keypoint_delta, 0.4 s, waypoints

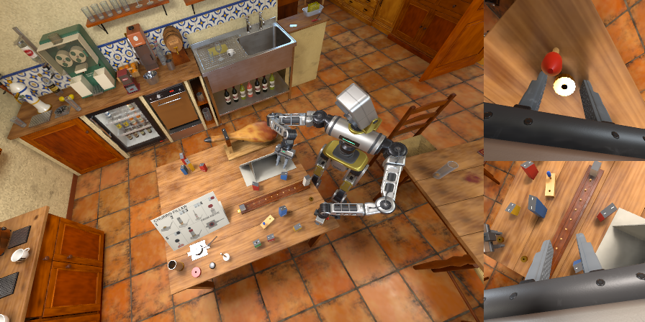R 88 1088 651, -27 86 -42, -84 0 54, 36. L 320 1407 395, 0 100 0, -53 0 -85, 49. Base. Camera 1421, -12 83 54, 99 14 0

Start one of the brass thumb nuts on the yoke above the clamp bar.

R503505497499500502498498500 L500494500525500542473500458 B500500500
